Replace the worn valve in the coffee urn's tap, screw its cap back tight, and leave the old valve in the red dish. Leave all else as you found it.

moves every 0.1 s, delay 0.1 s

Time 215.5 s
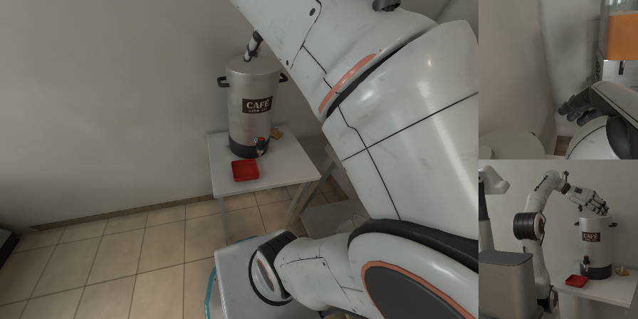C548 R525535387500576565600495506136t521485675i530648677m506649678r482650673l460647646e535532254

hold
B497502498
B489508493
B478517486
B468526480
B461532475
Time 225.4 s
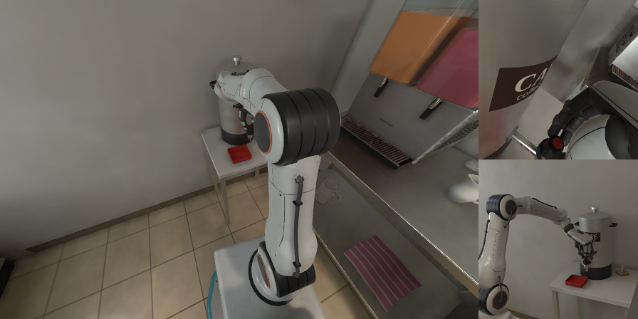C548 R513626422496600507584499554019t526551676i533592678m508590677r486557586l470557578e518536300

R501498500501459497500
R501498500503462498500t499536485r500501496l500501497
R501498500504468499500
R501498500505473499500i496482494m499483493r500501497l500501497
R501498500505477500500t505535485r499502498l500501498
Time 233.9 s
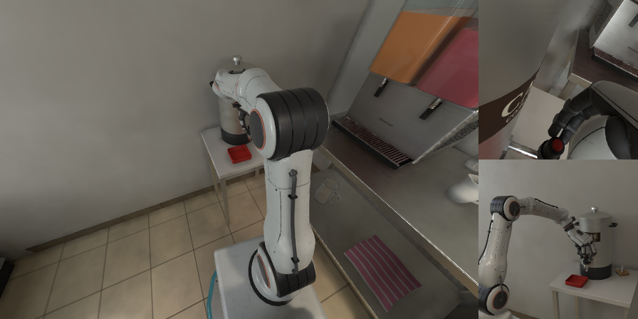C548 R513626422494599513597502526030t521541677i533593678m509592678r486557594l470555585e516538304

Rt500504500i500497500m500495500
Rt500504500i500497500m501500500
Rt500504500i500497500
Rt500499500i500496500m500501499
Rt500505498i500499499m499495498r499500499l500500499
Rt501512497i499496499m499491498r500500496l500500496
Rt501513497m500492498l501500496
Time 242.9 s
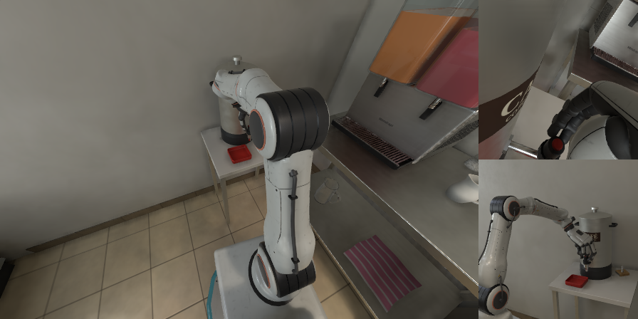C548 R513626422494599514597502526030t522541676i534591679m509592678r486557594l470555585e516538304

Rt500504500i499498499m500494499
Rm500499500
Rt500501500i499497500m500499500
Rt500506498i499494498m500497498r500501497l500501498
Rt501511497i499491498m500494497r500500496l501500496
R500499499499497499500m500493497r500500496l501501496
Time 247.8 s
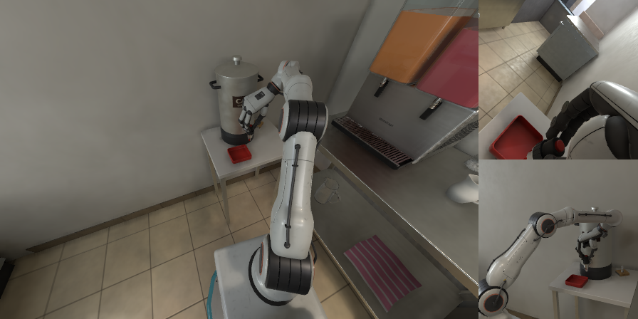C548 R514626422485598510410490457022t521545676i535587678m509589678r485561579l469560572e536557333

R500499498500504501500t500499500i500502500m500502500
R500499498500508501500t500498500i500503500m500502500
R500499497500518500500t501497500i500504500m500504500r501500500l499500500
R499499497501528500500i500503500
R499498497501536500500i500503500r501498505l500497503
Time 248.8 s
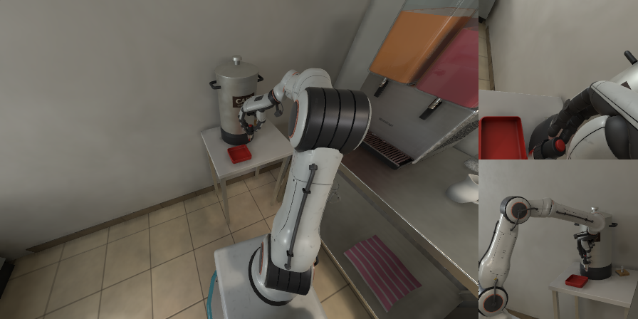C548 R514626422498599516410491543033t521540676i534594678m509594678r486557586l468558578e532537303

R500498498500537505500r500500503l501498504
R500498499500533506500r500500503l501500503
R500499500500529507500
R500499499499524506500t500499500l500501502
R499499500499521504500
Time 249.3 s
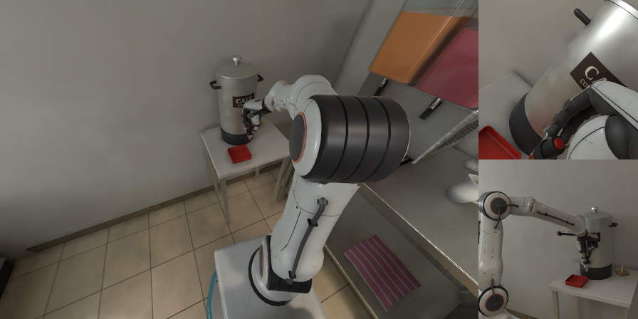C548 R514626422497599515458486589033t521539676i534594678m509594678r486557593l470555584e528532287

R499498500499519503500
R499499499498517503500
R500499500497516502500
R500499500497515501500
R499499500497515501500
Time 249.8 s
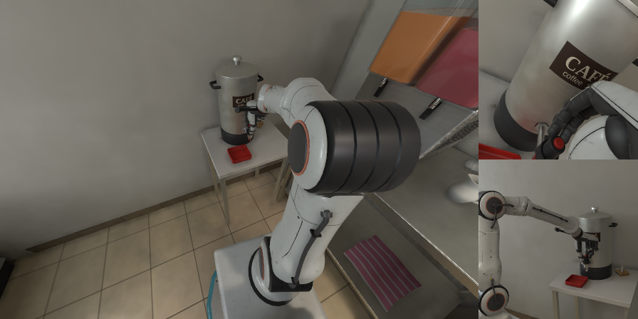C548 R514626421494599512493488599034t521539676i534594678m509594678r486557594l470556585e527532284

R499499500497517501500
R499500501497518500500
R500500500496521499500
R500499500496525500500
R499499501497529500500
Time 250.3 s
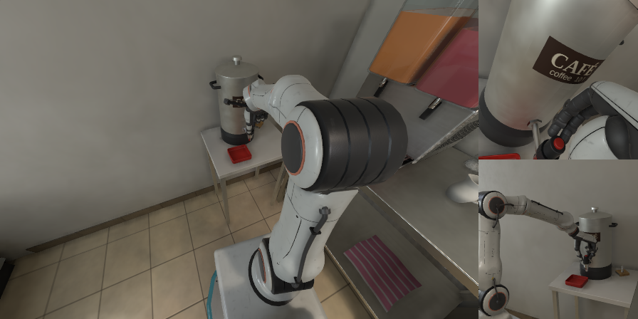C548 R513626421496600507532495595034t521539676i534594678m509594678r486557594l470556585e524532287

R499500501498536501500
R500500501499542502500
R500499500500543504500
R500500498501541505500
R500501498502530504500
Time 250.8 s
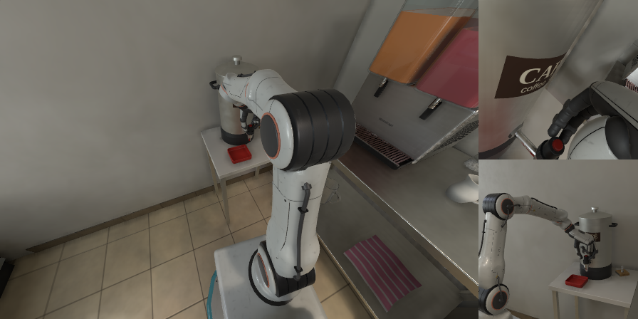C548 R513626422495599510587500549034t521539676i534594678m509594678r486557594l470556585e518536300

R500501498502518502500
R500500498500509501500
hold
hold
hold
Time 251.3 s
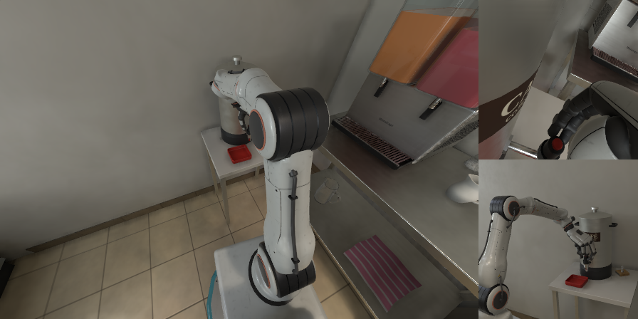C548 R513626422494599514597502526034t521539676i534594678m509594678r486557594l470556585e516538303

R501499499t500504500i500495500m500494499
hold
Ri500495500m500494500
Rt500503500i500499500m500499500
Rt500503501m500501500
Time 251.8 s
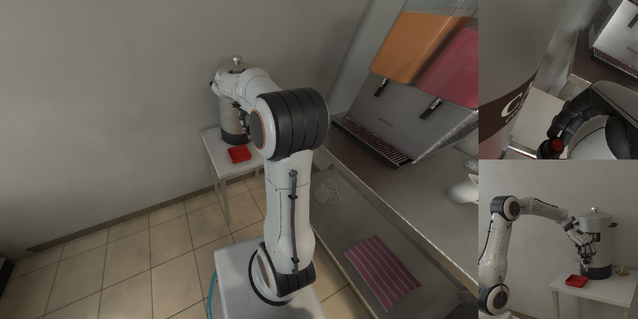C548 R513626422494599513597502526026t521542676i534590678m509589678r486557594l470556585e516538304

Rt500503500
Rt500504500
Rt500502499i500498499m500499499
Rt500507498i499494498m500496498r500501498l501500498
Rt501512497i499492498m500494498r500500496l501500496
Rt501515496i499491498m500493498r500500496
Rt501515496r500500496l501501496
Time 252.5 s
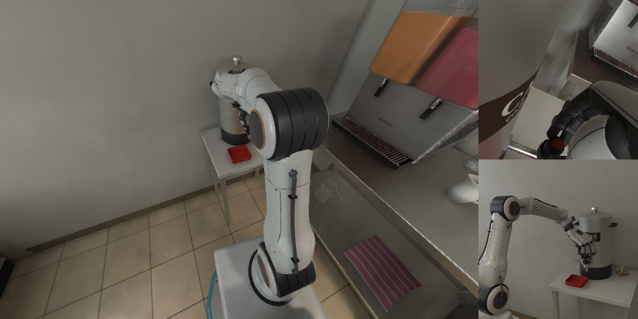C548 R513626422494599513597502526021t522546676i534589678m509588677r486557590l470556582e516538304

R501499499500497500500i498491498r500500496l501501496
R500499499499491499500r500501496
R500499500497480497500t501513496i498492497r500501496l500501497
R500499500497468495500t501514496r500501496l500501497
R500499499498459495500t502515495i499491497m500493497r500501496l500501497
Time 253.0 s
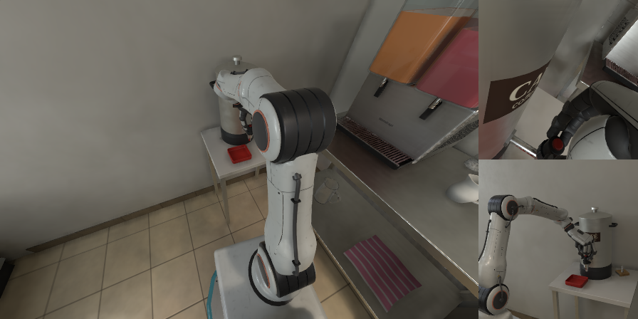C548 R513626422496600507585500553021t521547676i534589678m509588678r486558584l470558576e518536299

R501499499500455496500t502516495i499490497r499501496l500501497
R501498498502457497500l500501497
R501498498504465498500r499502498
R501498498505470499500t502515496m499492497l500501499
R501498498505475500500
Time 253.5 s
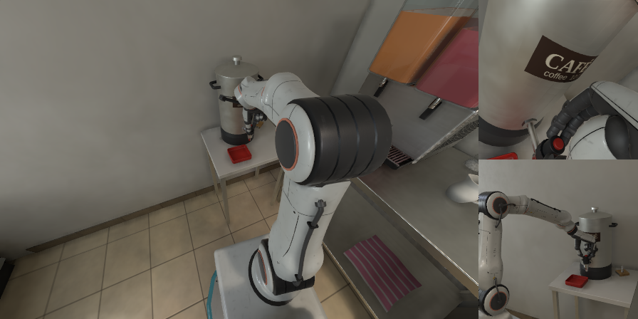C548 R514626422497600506528495596020t521548676i534589678m509589678r486560580l469559573e524532286

R501498498504479501500r500502499
R501498498504482500500
R501498499504484500500
R501498499504485499500
R500498499504485498500
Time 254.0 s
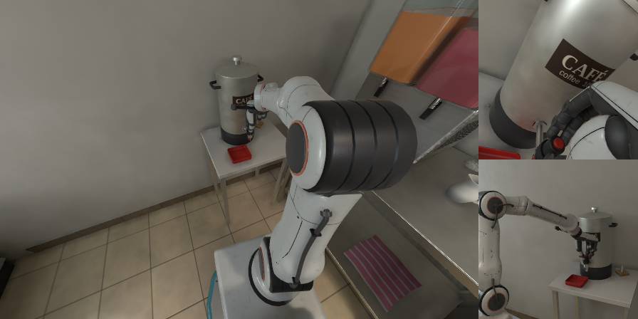C548 R514626421495599510496489599020t521548676i534589678m508589678r486561579l469560572e526532284

R500498499504484498500
R500498499503482497500
R500498499503480496500
R500498499503477495500
R499498499503474494500
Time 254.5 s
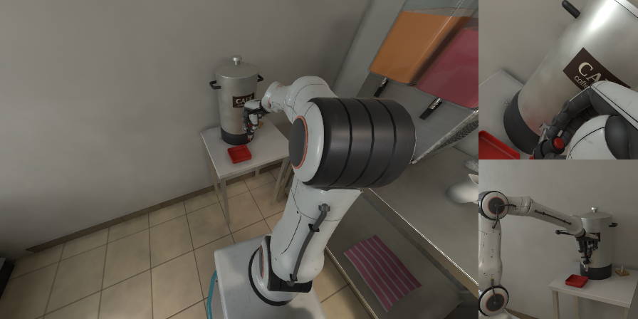C548 R514626421498599514462486591020t521548676i534589678m508589678r486561579l469560572e527532286

R499498499503471493500
R500498499502468494500t504514496m500491496
R500498499502465496500
R501498499501462497500
R501498499500459499500
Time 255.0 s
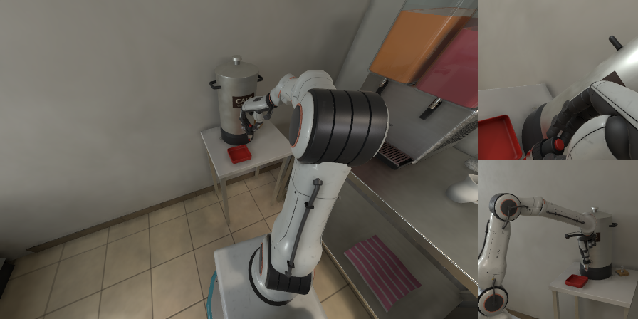C548 R514626422500598518415490552020t521547676i534589678m508588678r486561579l469560572e530535297

R502499499499458501500
R502499499499459501500
R501499499499461500500
R500498499499465500500
R500498499498473501500
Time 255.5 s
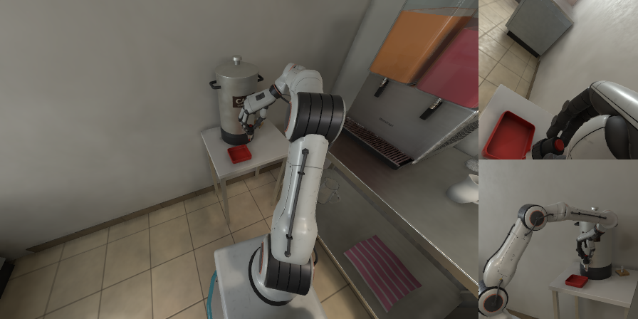C548 R515626422487598514404491472020t522547676i534588678m508588678r486561579l469560572e536551326

R500499499498482501500
R500499498499491500500
R500498497499497500500
hold
R500499497499500500500
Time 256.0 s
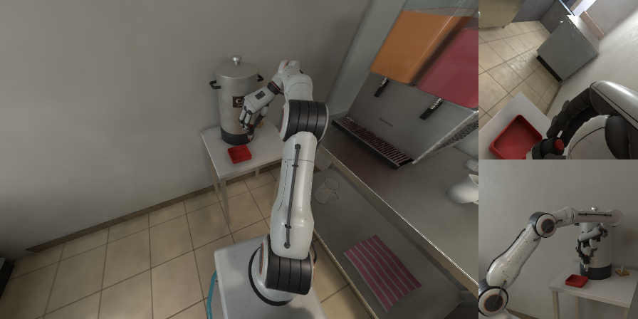C548 R514626422484598510411490456020t521547676i534588678m508588678r486561579l469560572e536557333

hold
hold
R500499499500500500500
hold
hold
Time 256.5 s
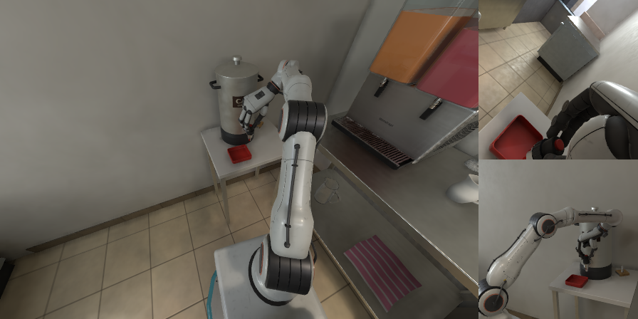C548 R514626423485598510411491456020t522547676i534588678m508588678r486561579l469560572e536558334

hold
R500499499500500500500
hold
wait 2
R500499498500501501500t502511497i498494498m500495497
R500498497500502501500t500503499i500498499m500498499
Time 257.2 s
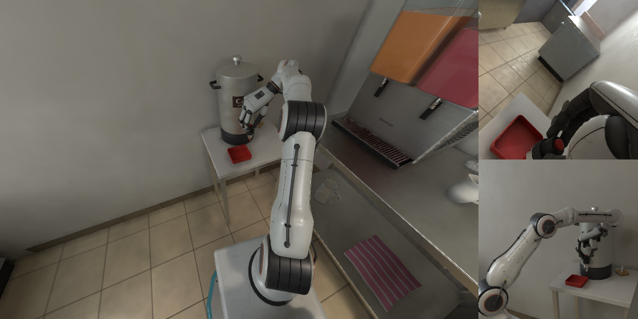C548 R514626423485598509411491456020t522547676i534588678m508587678r486561579l469560572e536558334

R500498497500502501500t500499500i500501500m500501500
R500498497500502501500t501499500i500502500m500501500
R500499497500504500500t501499500i500503500m500502500
R500499498500508500500t501498500i500503500m500502500
R500499498500518500500t501495500i500504500m500505500r500499502l500499502
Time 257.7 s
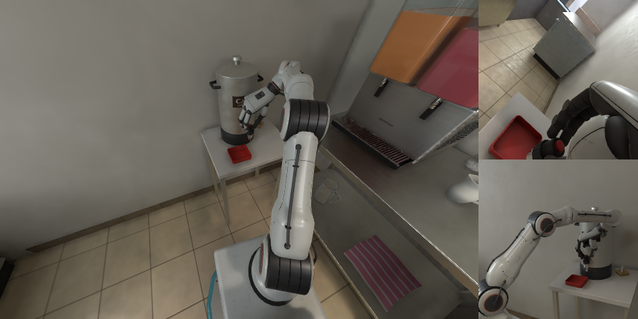C548 R514626422485598510408490463026t521543676i534591677m508590678r486561579l469560572e536555331

R500498497501529500500t501495500r500498506l501497504
R499498496501536500500t500497500r500498505l501497508
R498498497501540501500r500498509l501499504
R498498498502542501500r500500505l500500502
R498498497502542500500m501500500r500501505l500500502
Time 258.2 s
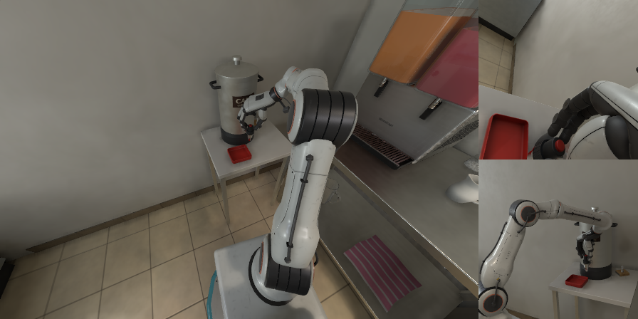C548 R514626422495599516405490528034t522539676i534594678m508595678r486558589l469557579e533539308

R498498497501541501500r500500503
R499499498501540503500l500500502
R500499499500537506500r500499502l501500502
R500498498500533507500r500499502l501500502
R500498499500529507500
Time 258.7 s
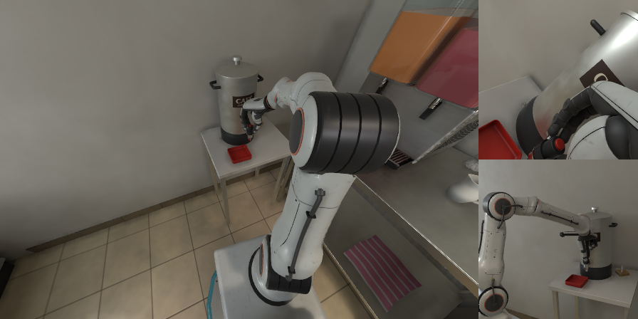C548 R514626422499599515448487584034t522539676i534594678m509594678r486558593l469557582e528533289

R500498499499525506500l500499502
R500499500498522505500
R500499500499519504500
R499499500498517503500l501500501
R499499499497516502500
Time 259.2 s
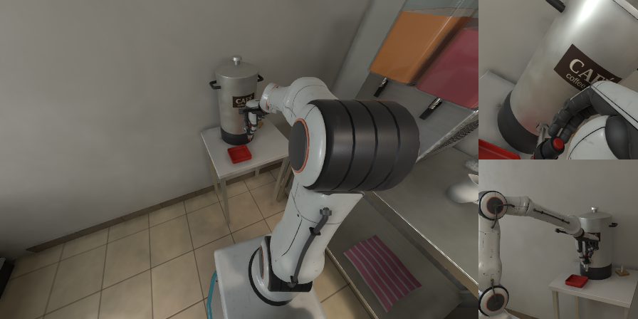C548 R514626422494599512487487598034t522539676i534594678m509594678r486557594l469556584e527532284

R499499500497516501500
R500499500498516501500
R499499500497517500500
R499499500497518500500
R499500501497521500500
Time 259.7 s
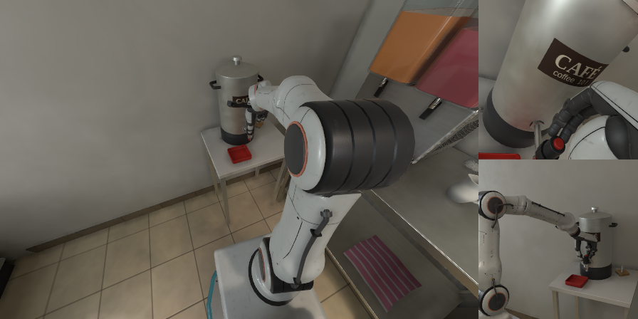C548 R513626422495599509515492598034t522539676i534594678m509594678r486557594l470556585e526532284

R500500500496525500500
R500499500496529500500
R499499501498536501500
R499499501499542502500
R500500499500543504500
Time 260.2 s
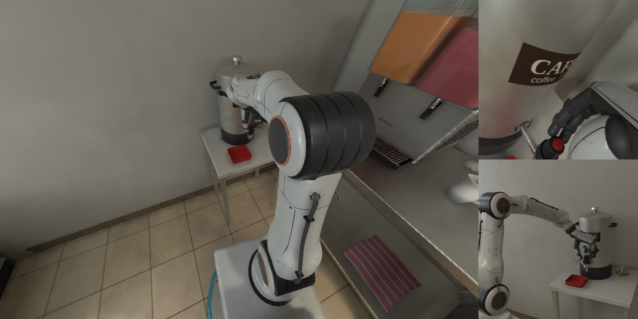C548 R513626422496600507567498574034t522539676i534594678m509594678r486557594l470556585e522533291

R500501498502540505500
R500501498502530504500
R500500498501519503500
R500500499500508501500
R500500499500502500500
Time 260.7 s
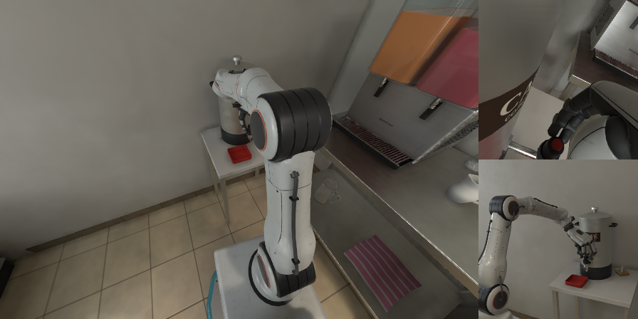C548 R513626422494599514596502526034t522539676i534594678m509594678r486557594l470556585e516538303

hold
hold
Rt500502500i500499501m500497500
Rt500505500i500497501m500495500
Ri500496500m500495500
Rt500504500i500494500m500495500
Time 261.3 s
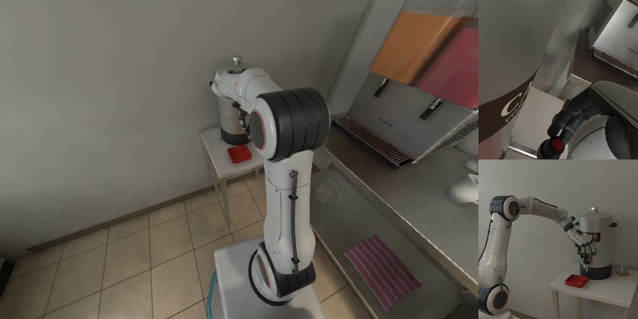C548 R513626422494599514597502526027t522543676i534592678m509591678r486557594l470556585e516538303

Rt500504500i500494500m500499500
Ri500494500
Rt500501499i499498499m500497499
Rt500507498i498495498m499494498r500500497l500500498
R500499499499499500500t501511496i498494497m499492497r500500496l501500496
R500499499499494499500t501512497i499493498r500500496
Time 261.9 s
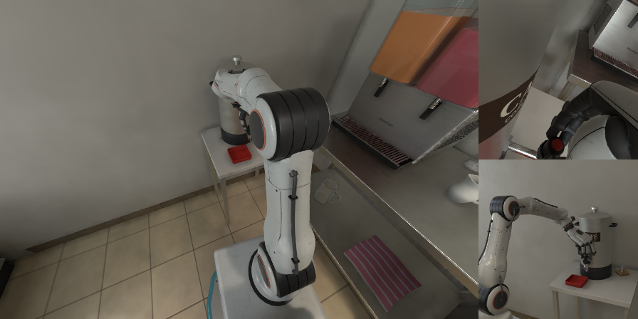C548 R513626422494599514597502526023t522545676i534588678m509589678r486557593l470556584e516538303

R500499499498487498500t501513496i499492497m500493497r500500496l501501496
R500498499497474496500t501514496i499491498m500492497r500500496l501501496
R500498500497463495500t500515496r500500496
R500498499499457495500r499501496l500501497
R500498498501455496500i498491497r499501496l500500497
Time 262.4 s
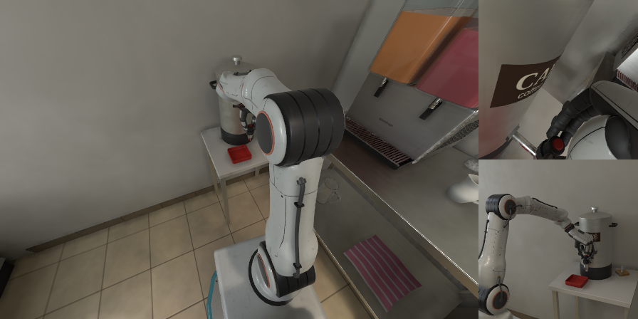C548 R513626422497600506575499566020t522546676i534588678m509588678r486557586l471557577e521534294

R501498498503460498500
R501498498504467499500t500513496i498490497m500491496r500501497l500501497
R501498498504473500500
R501498498505478500500
R501498498505481500500r500502498l500501499
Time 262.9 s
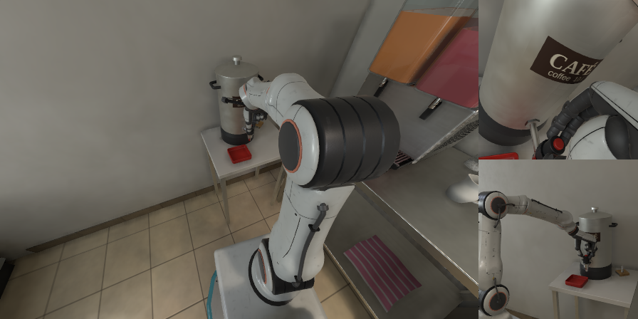C548 R514626422497600507520494598020t522547676i534588678m509589678r486558581l469558573e525532285

R501498498504482500500
R501498498504483499500
R501498498504485499500r499502499
R501498498504484498500
R500497499504483497500
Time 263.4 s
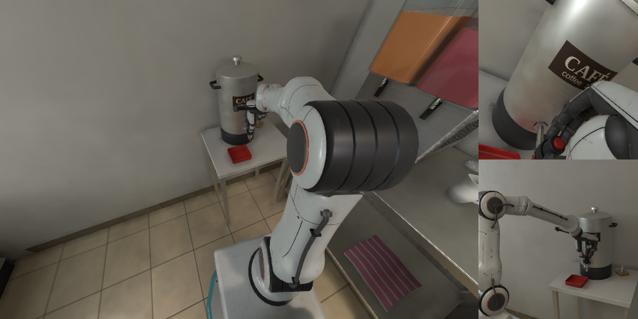C548 R514626421496599512487488598020t522548675i534589678m509589678r486561579l469559573e527532284

R500497499503482496500
R500498499503479495500
R500498499503475495500
R500497499503472494500
R500498499503469493500
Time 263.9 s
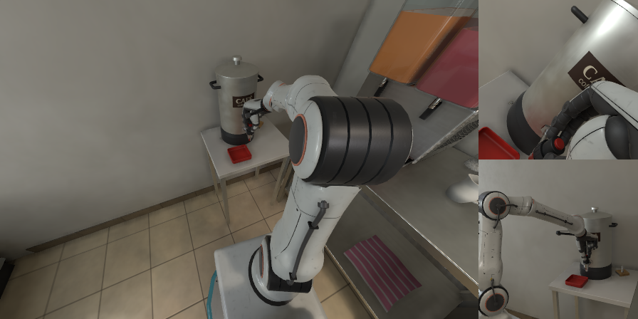C548 R514626422500599515448487584020t522547675i534588678m509589679r486561579l469559573e528533290

R500498499502467495500
R501498499501463496500
R502498499501460498500
R503498499500458500500
R503498500499459501500
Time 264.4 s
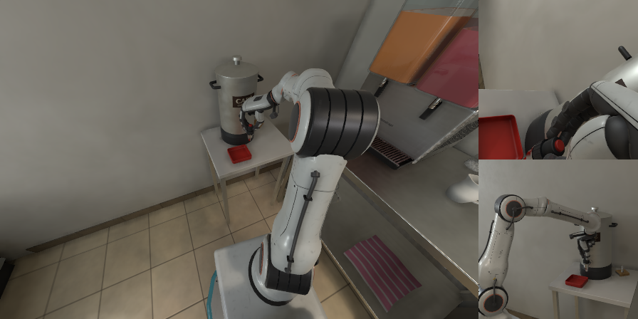C548 R514625422498598519408491538020t521546676i534587678m509588678r486561579l469559573e532537303

R502498500499460500500
R502498500499463500500
R501498500499468500500
R501498500499478500500
R500498499498486500500
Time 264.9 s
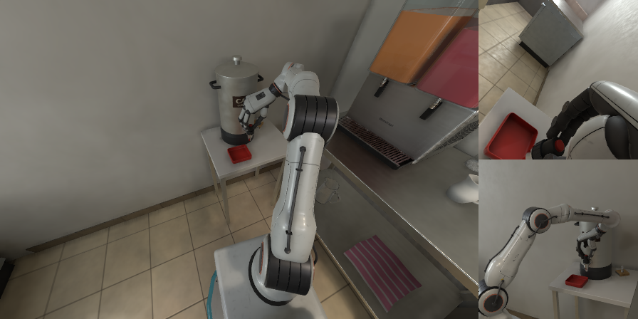C548 R514625422485598512407490464020t522546676i534587678m509588678r486561579l469559573e536555330

hold
hold
R500498498500500499500
hold
R500499499500500500500
